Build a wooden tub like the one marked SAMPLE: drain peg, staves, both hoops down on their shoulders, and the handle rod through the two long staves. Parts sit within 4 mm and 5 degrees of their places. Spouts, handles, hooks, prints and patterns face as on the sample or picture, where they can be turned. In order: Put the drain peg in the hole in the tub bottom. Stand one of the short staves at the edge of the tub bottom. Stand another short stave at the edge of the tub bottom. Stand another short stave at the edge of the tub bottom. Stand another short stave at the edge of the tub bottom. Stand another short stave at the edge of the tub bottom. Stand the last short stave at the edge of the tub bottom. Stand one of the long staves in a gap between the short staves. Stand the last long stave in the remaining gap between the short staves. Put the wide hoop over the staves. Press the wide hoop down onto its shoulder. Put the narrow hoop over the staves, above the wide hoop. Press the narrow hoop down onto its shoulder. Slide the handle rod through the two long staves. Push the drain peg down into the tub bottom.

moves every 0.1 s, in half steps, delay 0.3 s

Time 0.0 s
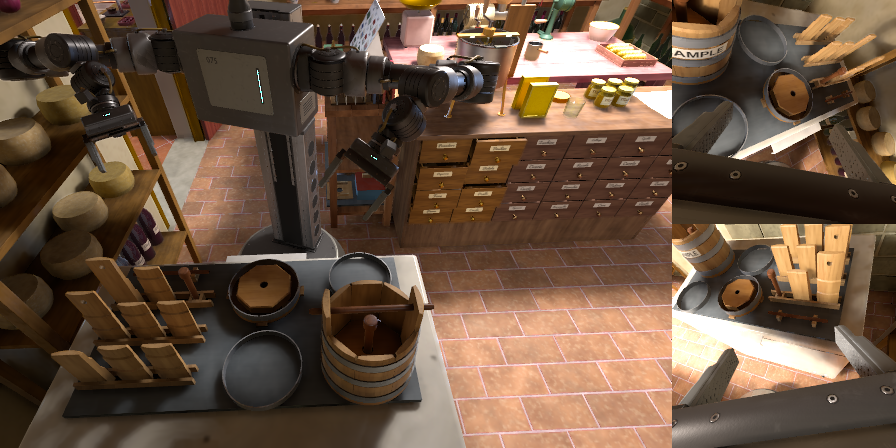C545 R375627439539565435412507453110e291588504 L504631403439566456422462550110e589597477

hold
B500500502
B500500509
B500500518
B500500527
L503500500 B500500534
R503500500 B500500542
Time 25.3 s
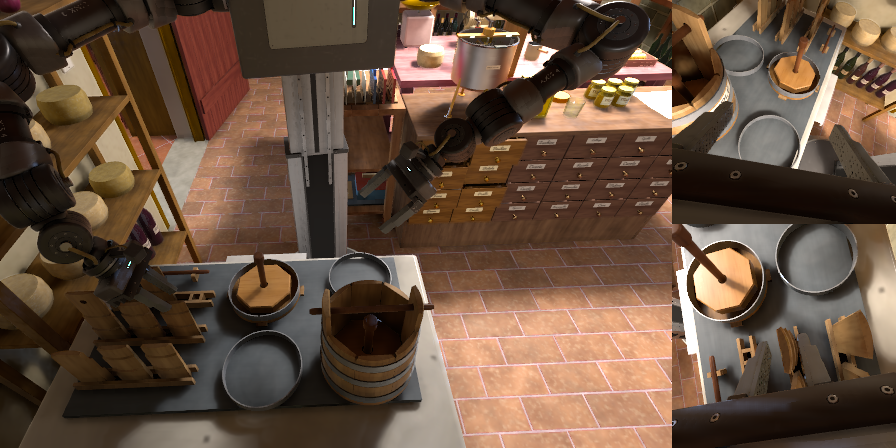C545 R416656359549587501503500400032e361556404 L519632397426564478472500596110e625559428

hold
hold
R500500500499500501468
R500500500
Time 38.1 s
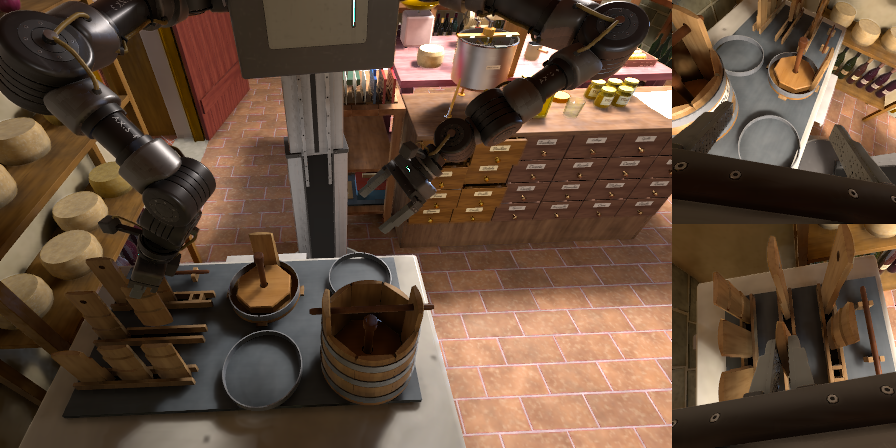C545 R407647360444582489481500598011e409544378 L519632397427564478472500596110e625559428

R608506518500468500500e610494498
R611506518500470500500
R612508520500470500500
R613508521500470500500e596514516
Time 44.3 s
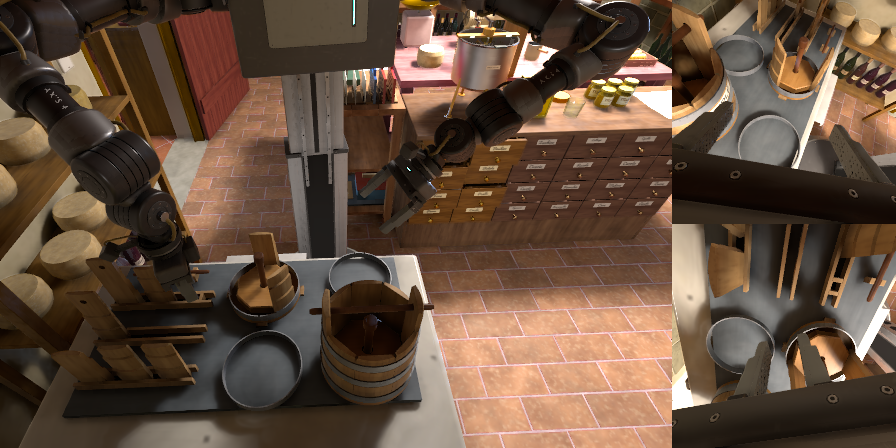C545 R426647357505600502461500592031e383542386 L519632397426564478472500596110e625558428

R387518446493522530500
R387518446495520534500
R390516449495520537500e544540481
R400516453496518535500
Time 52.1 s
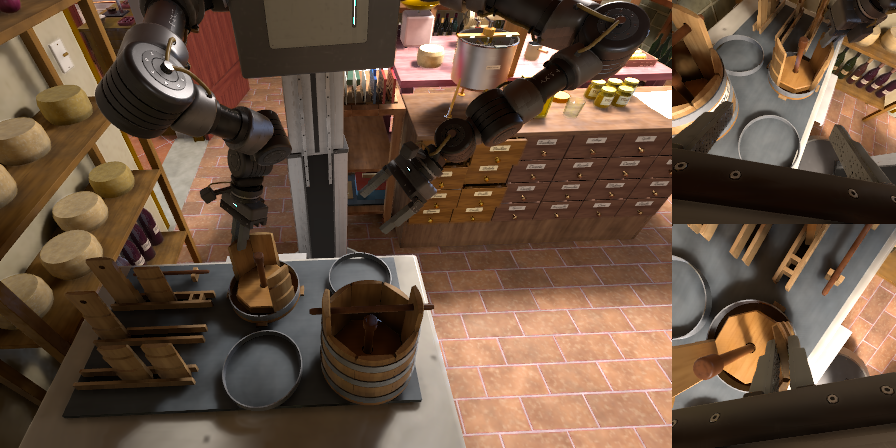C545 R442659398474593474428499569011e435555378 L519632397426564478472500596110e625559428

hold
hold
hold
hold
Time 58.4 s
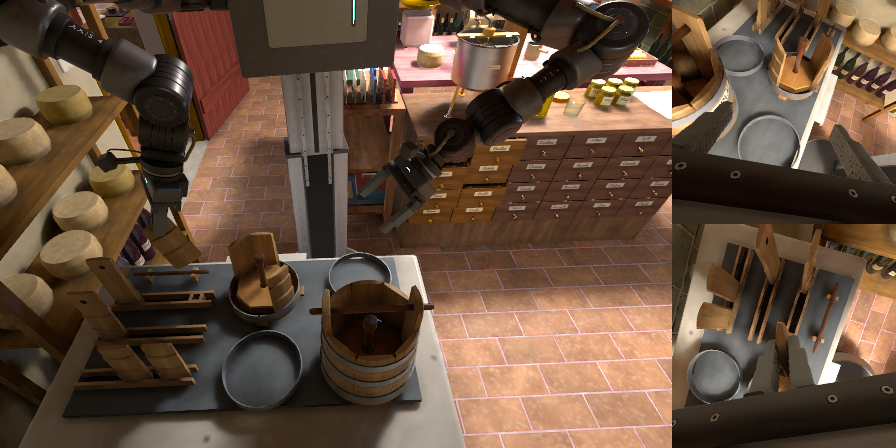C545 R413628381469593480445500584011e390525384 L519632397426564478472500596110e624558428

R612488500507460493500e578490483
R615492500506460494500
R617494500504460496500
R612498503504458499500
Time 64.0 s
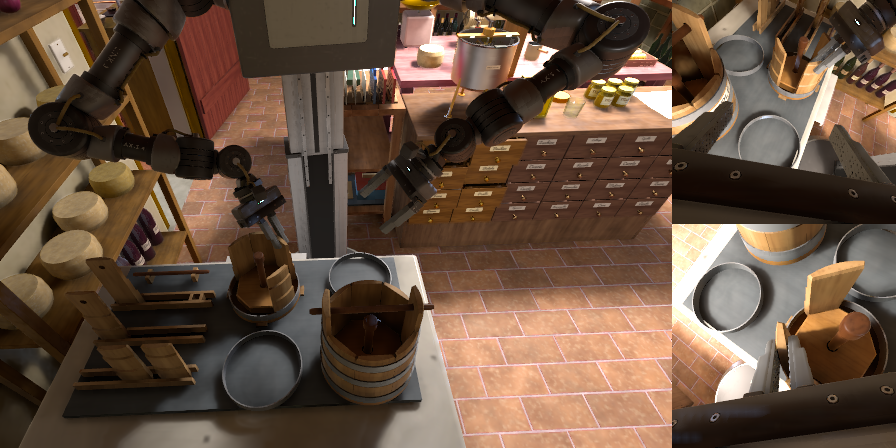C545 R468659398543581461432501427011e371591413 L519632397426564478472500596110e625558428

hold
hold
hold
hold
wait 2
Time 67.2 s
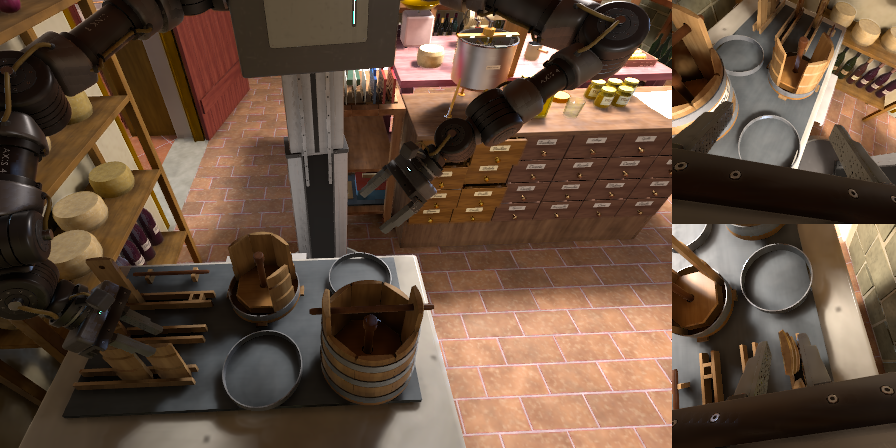C545 R417654335557582502503500400031e380562391 L519632397426564478472500596110e624558428

R500536500
R500522500
R500508500
hold
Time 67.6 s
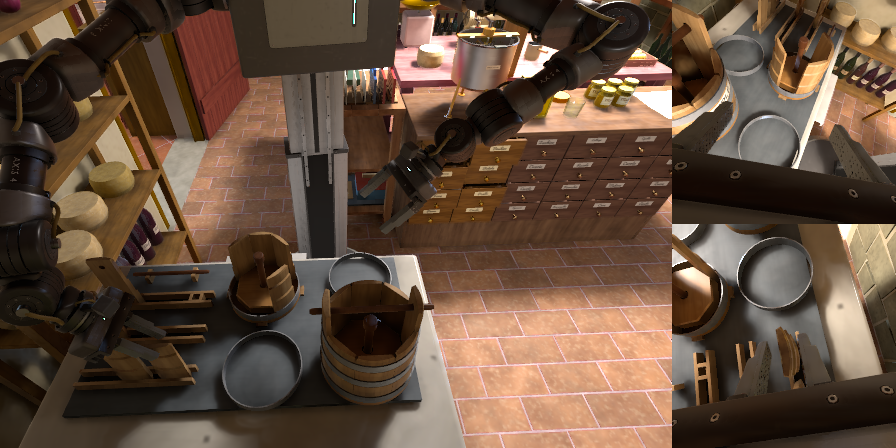C545 R417659335557582502503500400031e383566390 L519632397426564478472500596110e625558428

R501500501499500499469
hold
hold
hold
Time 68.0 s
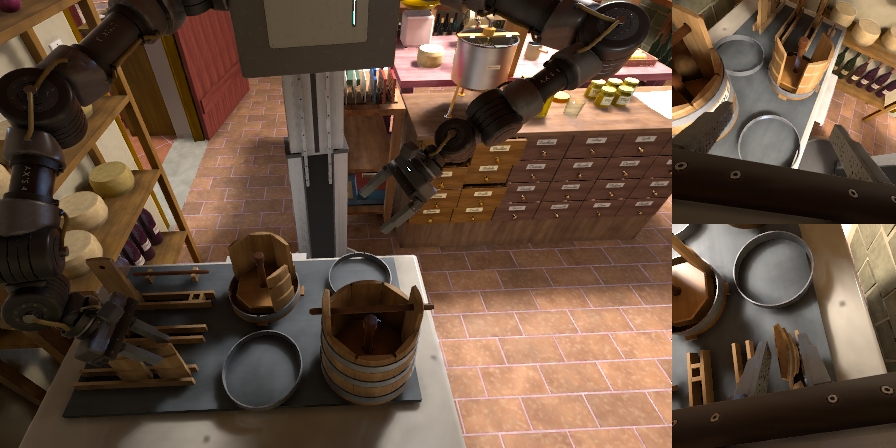C545 R417662335557582502503500400031e385568390 L519632397426564478472500596110e625558428

hold
hold
hold
hold
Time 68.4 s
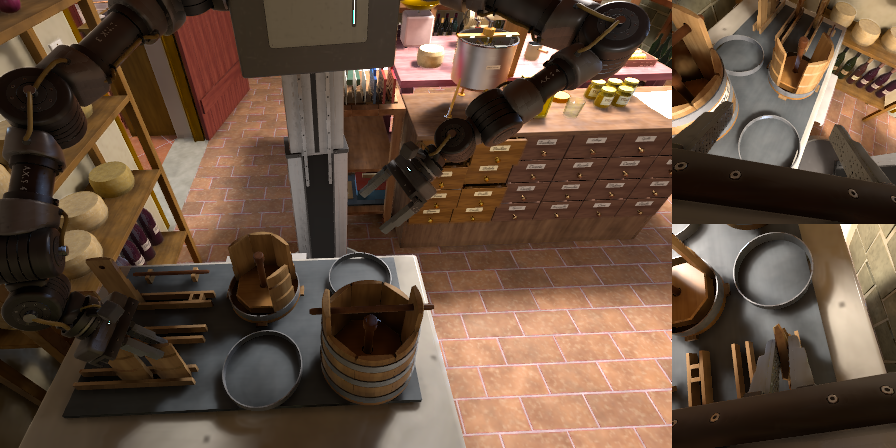C545 R417662335558582501503500400011e384568391 L519632397426564478472500596110e625558428

R499478501
R500456503
R510434510
R527428521501500501500
R550442537
R571466553
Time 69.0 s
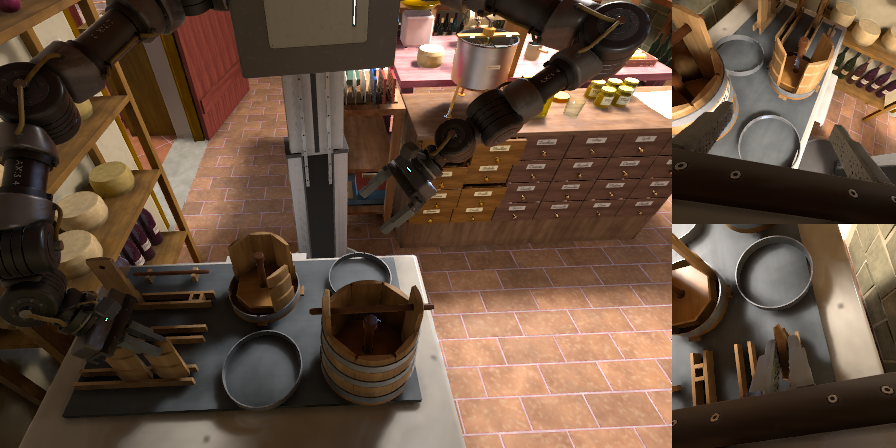C545 R417658335558582501503500400011e381565391 L519632396426564478472500596110e625558428

R584490562
R589500564
R589506564
R587506562
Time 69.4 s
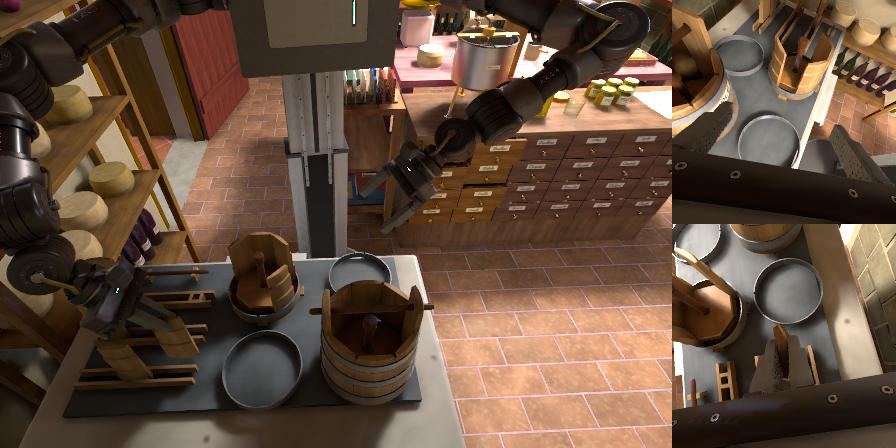C545 R426647342557582501503500400011e372558395 L519632397426564478472500596110e625558428

R583506561
R577504558
R561504546
R543502531
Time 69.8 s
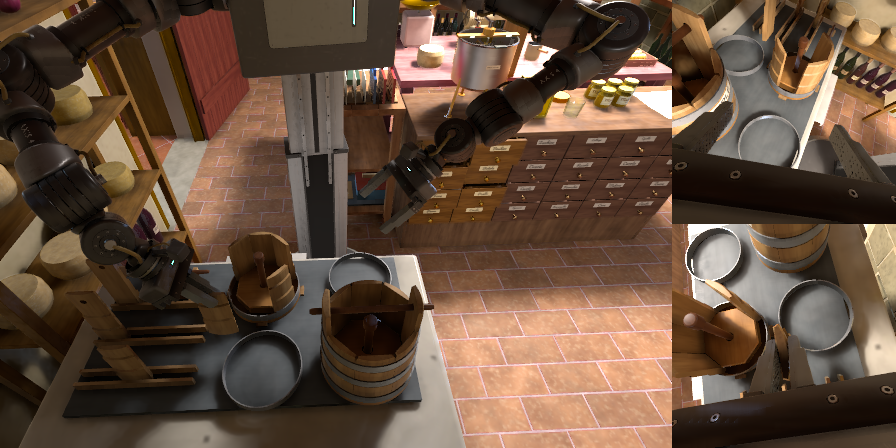C545 R444648355557582501503500400011e370561398 L519632397426564478472500596110e625558428

R521500515
R507500507
hold
hold
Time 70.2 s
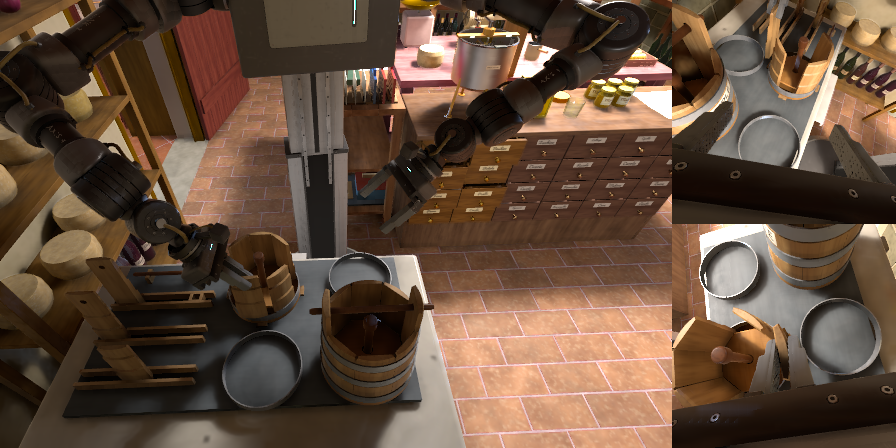C545 R457649365557582502503500400011e372564397 L520632397426564478472500596110e624558428

R499500513500502497500
R500504525
R499512527500502497500
R499518516
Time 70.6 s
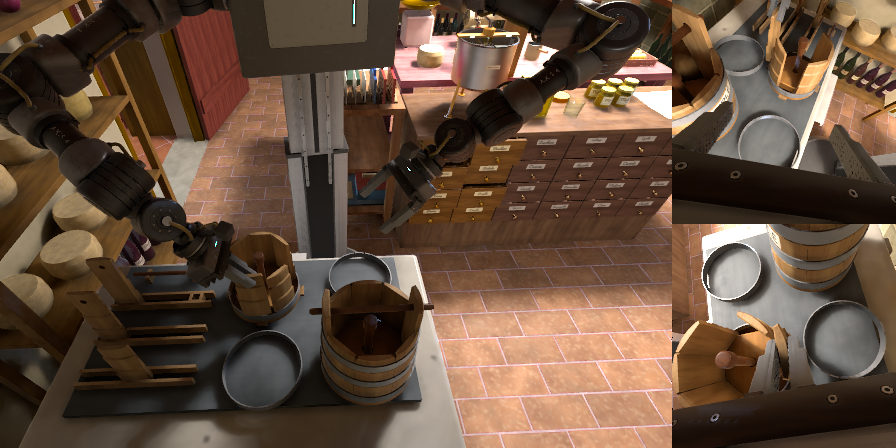C545 R458649366557582501502500400011e372565397 L519632396426564478472500596110e624558428

R500522508
R500524503
R501524501
R500524500
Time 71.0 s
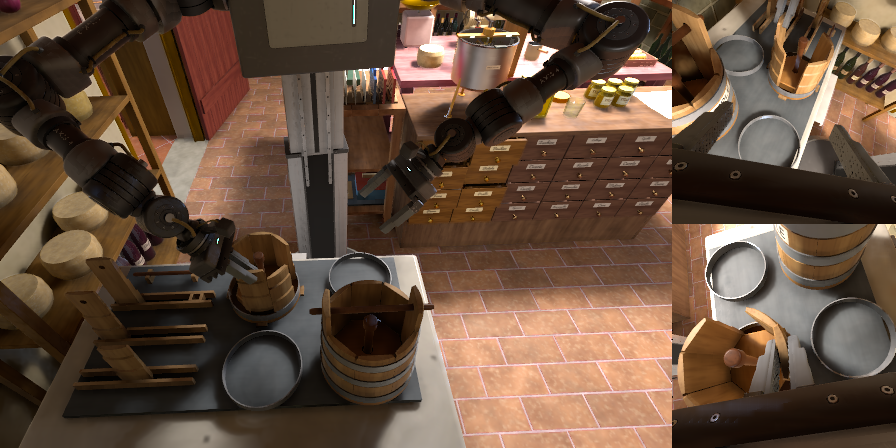C545 R458651369559581501501500400011e370567399 L519632397426564478472500596110e625558428

R499524501
R499524501
R500516500
hold
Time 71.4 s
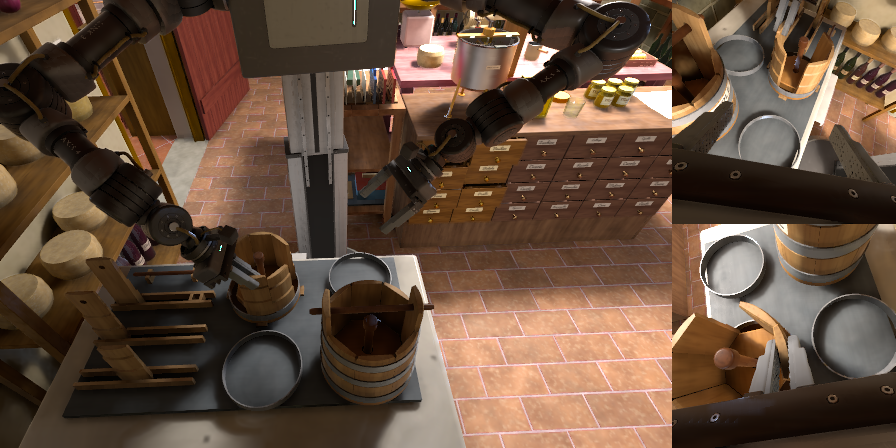C545 R458656369559581501501500400011e371569399 L519632396426564478472500596110e625558428

hold
hold
R501500501500500500520
R500498500
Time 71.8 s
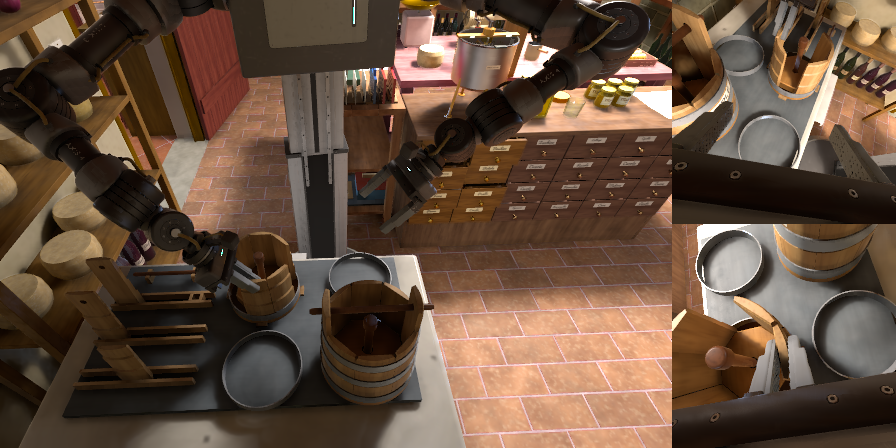C545 R458659369558581501501500400011e372571399 L519632397426564478472500596110e625558428

R500498500
hold
hold
hold
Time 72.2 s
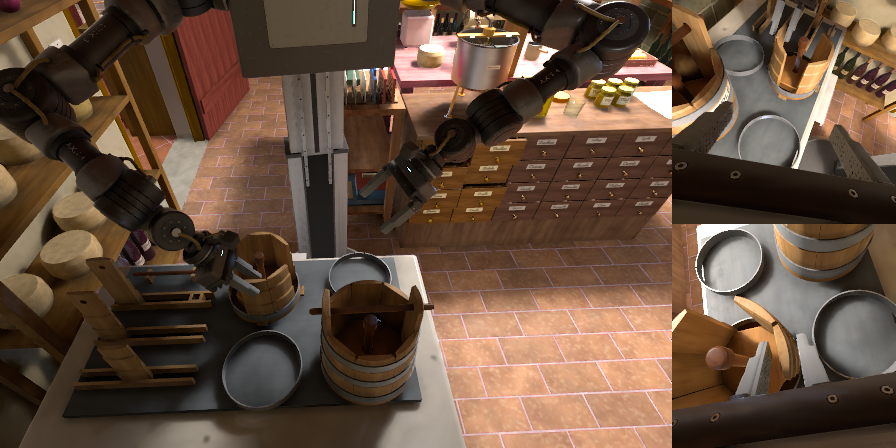C545 R458659369558581501501500400031e372571399 L519632397426564478472500596110e624558428

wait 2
R500478500
R496456499
R473440485499500501500
R444446474500500506500
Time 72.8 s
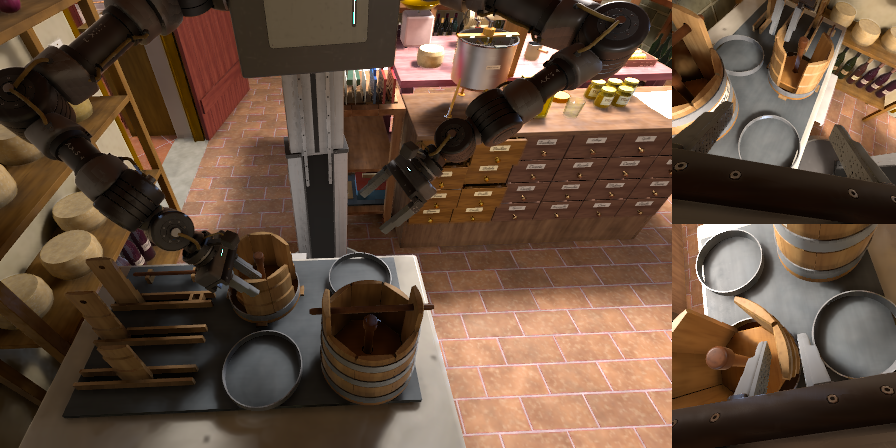C545 R458659369558581501501500400031e372571399 L519632397426564478472500596110e625558428

R419464457502498507500e475454506
R403488450502498507500e482460502
R399504446500500508500e486472503
R399508443500500508500
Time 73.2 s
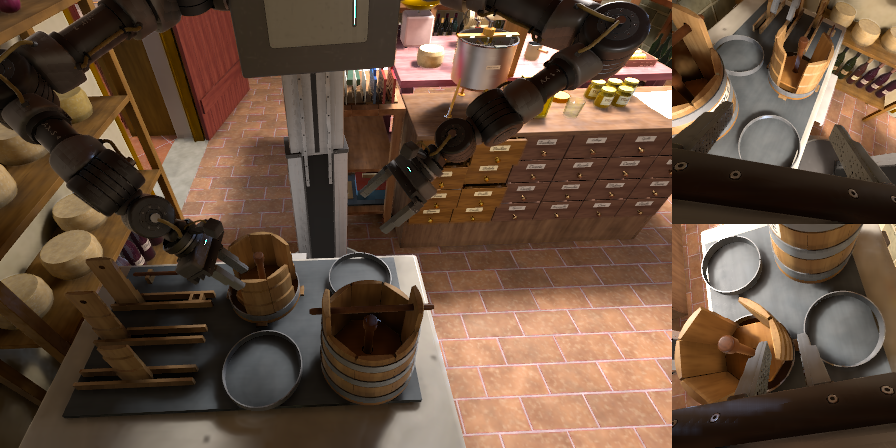C545 R451648366557582500501499400031e368564400 L520632397426564478472500596110e625558428

R402510443
R402514443500500506500
R403516442
R403516442499500504500
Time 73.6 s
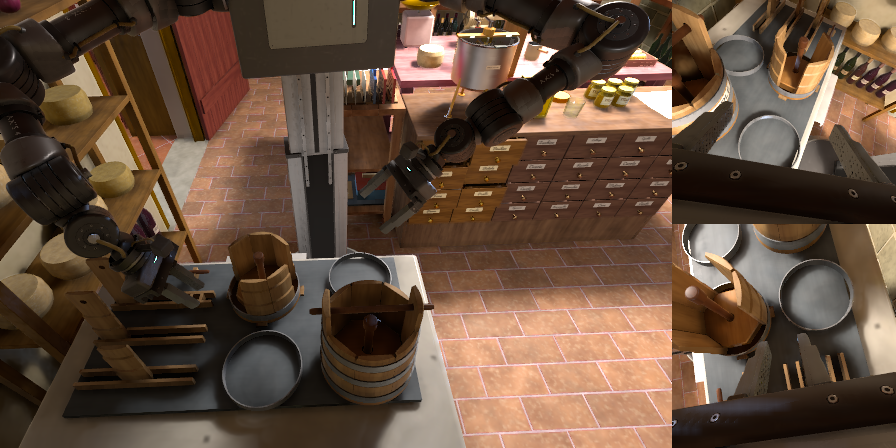C545 R430648355552585501502500400031e365558401 L519632396426564478472500596110e625559428

R407518443
R412518448499500504500
R430514457
R451508470500500503500
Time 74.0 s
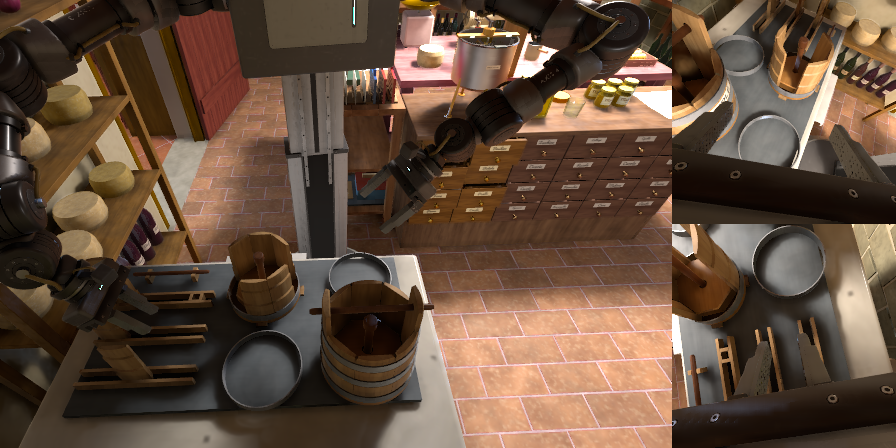C545 R410651343551586501502500400031e368558398 L519632397427564478471500596110e625559428

R476504485500500503500
hold
hold
hold
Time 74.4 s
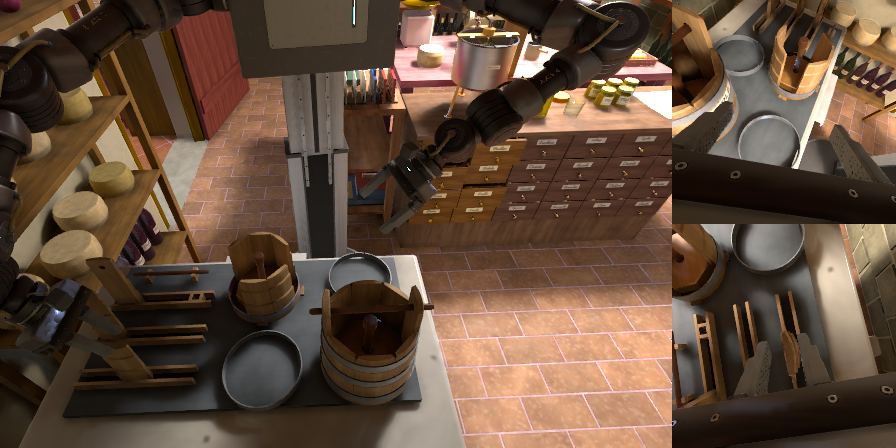C545 R397654335549587501502500400031e378560392 L519632396426564478471500596110e625559428

R499516499
R499532499
R501542501
R500536500
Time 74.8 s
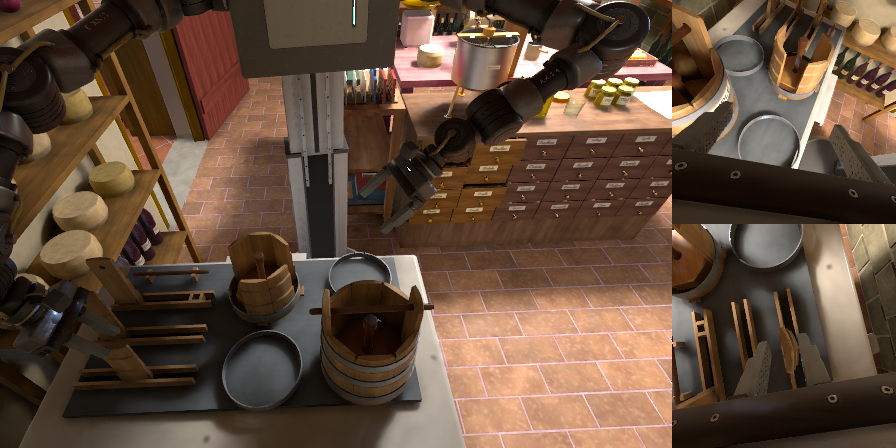C545 R397654335549587501502500400031e379561391 L519632397426564478472500596110e625559428

R500522500
R500508500
hold
R501500501500500500469
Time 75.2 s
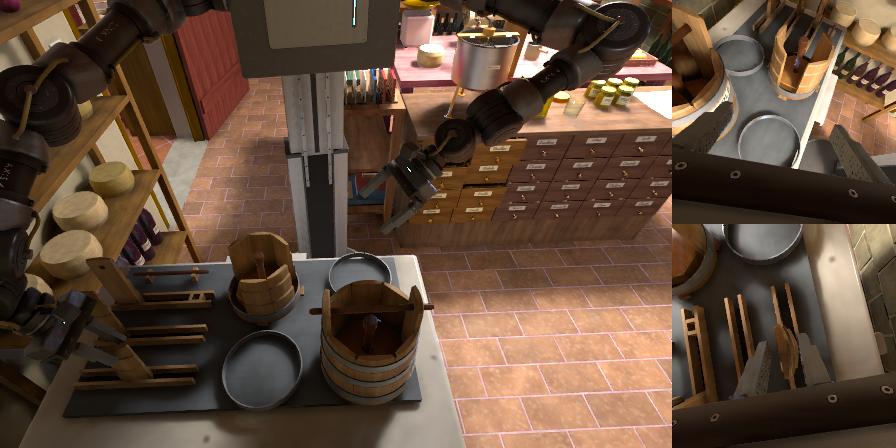C545 R397662335549587501502500400031e385567390 L519632396426564478472500596110e625559428

hold
hold
hold
hold
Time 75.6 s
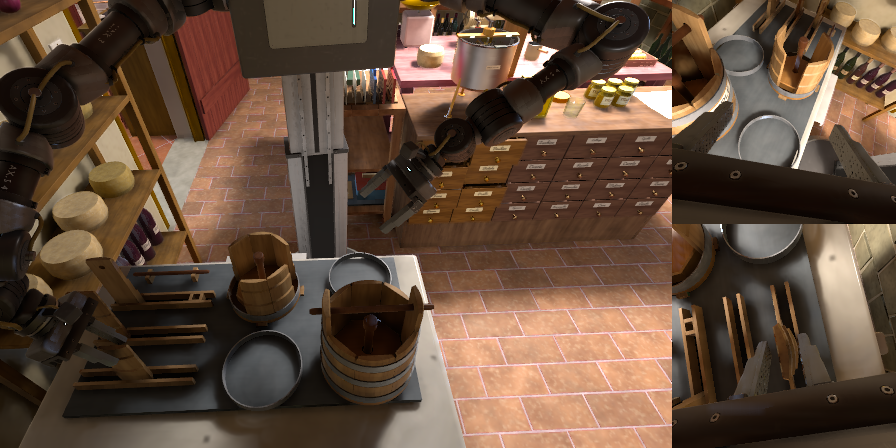C545 R397662335549587501502500400029e385568390 L519632397426564478472500596110e625559428

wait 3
R500478500e482476502
R501456501e459448505
R510434507500508500500
R526426519500516500500
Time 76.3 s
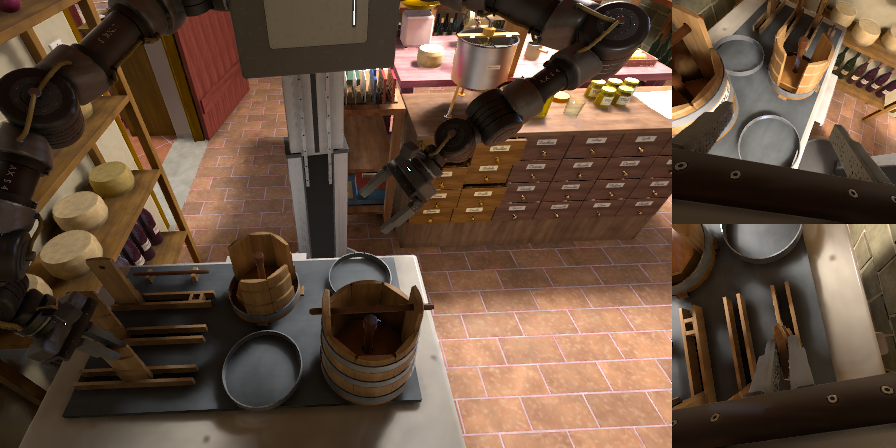C545 R397662335549587501502500400011e384566390 L519632397426564478472500596110e625559428

R541436532500526500500
R559456543500532500500
R570480551501536499500
R577490555500538497500
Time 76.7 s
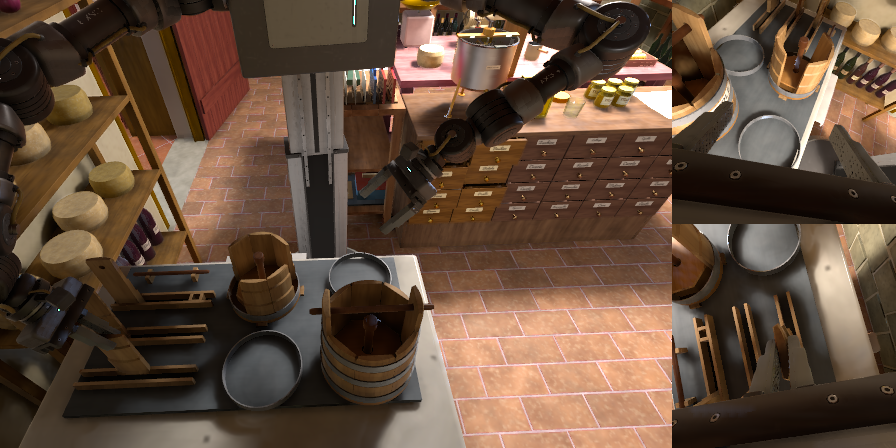C545 R399651336548588499497500400011e373556394 L519632396426564478472500596110e624558428

R580502561500538497500
R582506565500538500500
R582510568500538500500
R583510570501538499500
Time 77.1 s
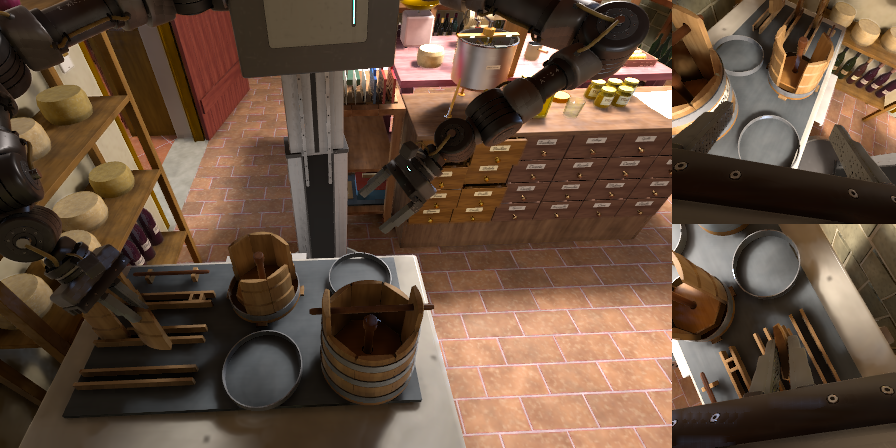C545 R414645347546588485469500405011e357554408 L519632397426564478472500596110e625558428

R580510567501536499500
R574510561501534499500
R559508549500526500500
R542506535500518500500
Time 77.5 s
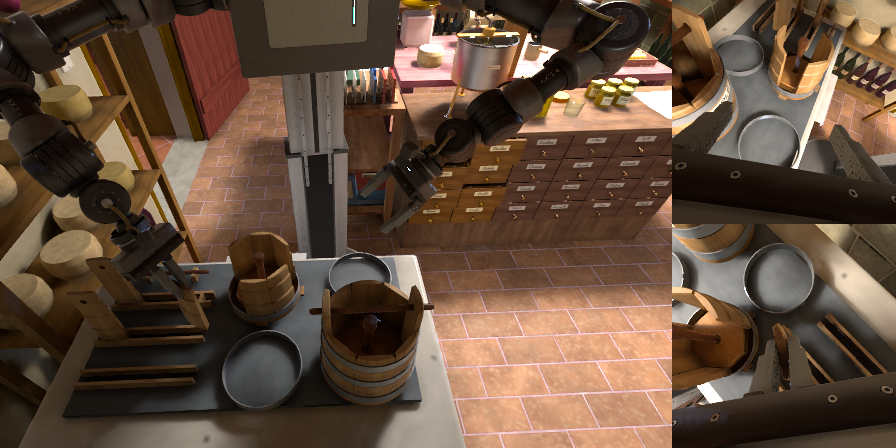C545 R428647359541588475448500415011e356558410 L519632397426564478472500596110e625558428

R520502517500510500500
hold
R499500501
hold
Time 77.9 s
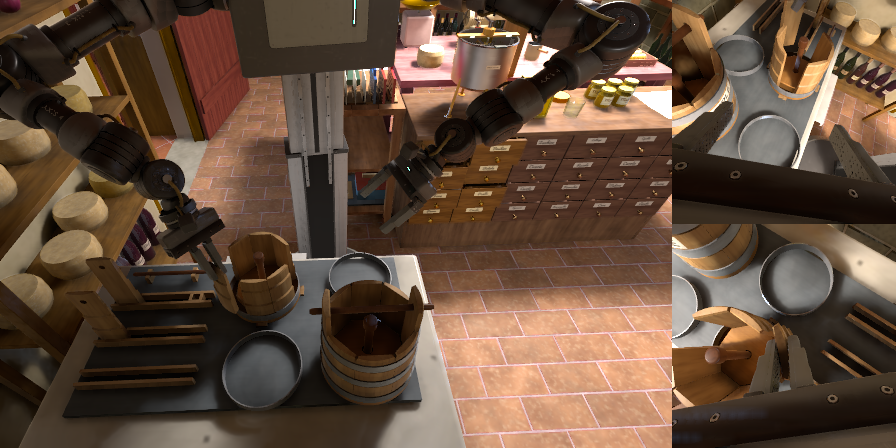C545 R441649369536588467433500426011e360563408 L520632397426564478472500596110e624558428

hold
R510502510
R516506518
R516514518
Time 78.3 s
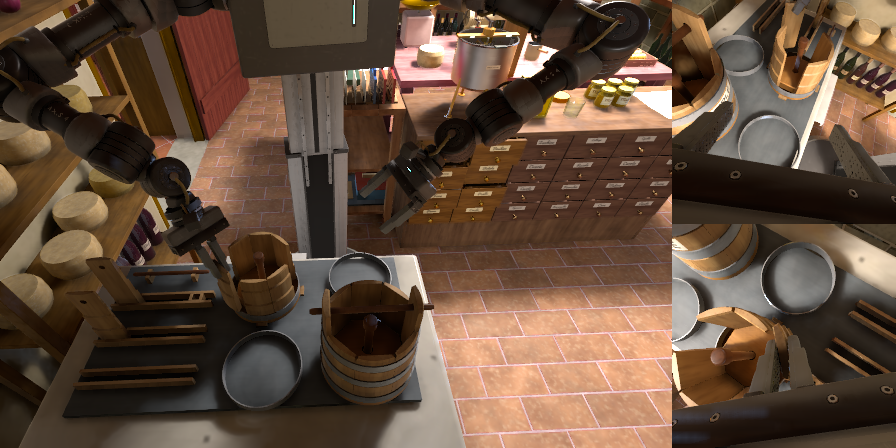C545 R442649370535588467431500427011e360564407 L519632397426564478472500596110e624558428

R509518511499500499500
R504522507
R500524503
R500524500
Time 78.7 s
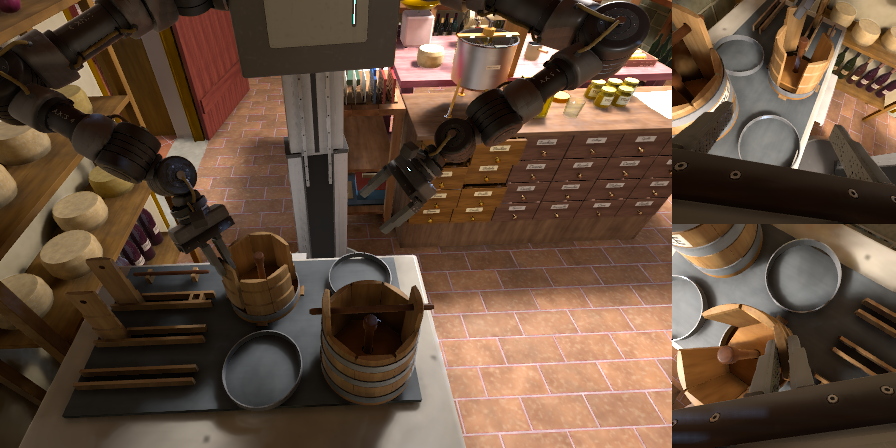C545 R444650372535588467431500427011e361565407 L519632397426564478472500596110e624558428

R500524500
R500524500
R500522500
R500514500
